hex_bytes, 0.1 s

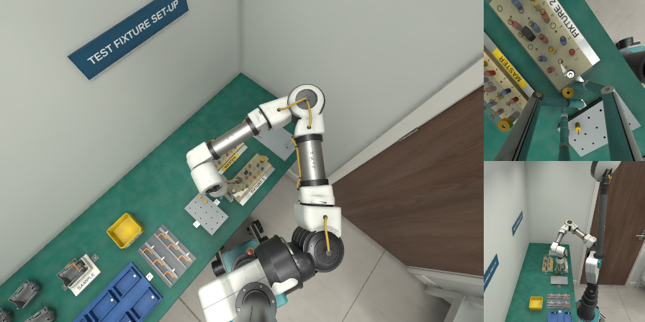R -73 911 213, 10 99 11, -33 14 -93, 38, tips 0 37 173, 17 10 200, -17 9 200. Base. Camera 939, 0 93 36, 100 0 0

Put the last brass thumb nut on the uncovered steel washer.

8517CC71979E7CD7EEDEE800800800800800800800800800800800800
